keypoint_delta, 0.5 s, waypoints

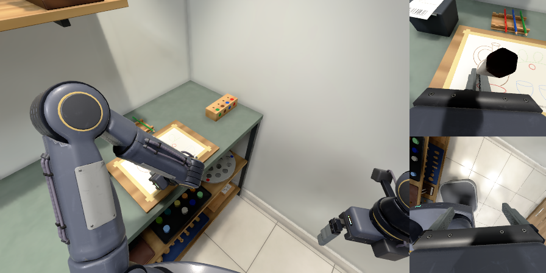R 320 462 127, 0 100 0, 98 0 -20, 110. L -182 587 401, -64 63 44, 57 0 82, 6. Base. Camera 627, 0 71 71, 100 0 0

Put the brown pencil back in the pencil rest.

R500500500 L513501497500503494506503504 B500500500
